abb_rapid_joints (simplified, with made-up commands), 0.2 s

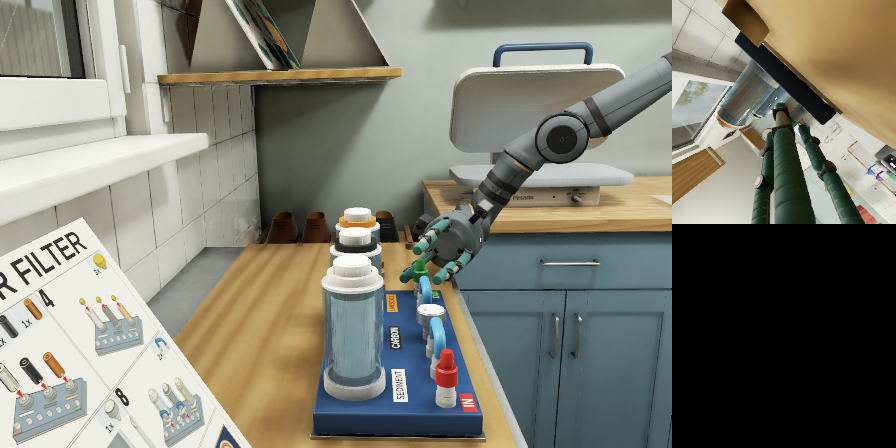R joints 19 -4 114 33 65 102 -82, 722 114 925, 41 91 -2, -10 3 -99, 47. Torso joints 874. Base. Camera 786 954 1207, 8 -97 -24, -100 -8 -3
MoveAbsJ [18.7,-3.6,113.7,32.6,65.3,101.7,-82.2], v10, fine, tool0;
g_MoveTo 47.5;
Set_torso [874.0];
Set_base [0.0,0.0,0.0];

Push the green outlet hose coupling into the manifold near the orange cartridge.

MoveAbsJ [23.6,-6.5,104.2,51.1,62.9,106.0,-92.7], v400, fine, tool0;
g_MoveTo 60.5;
Set_base [-0.1,0.0,0.0];
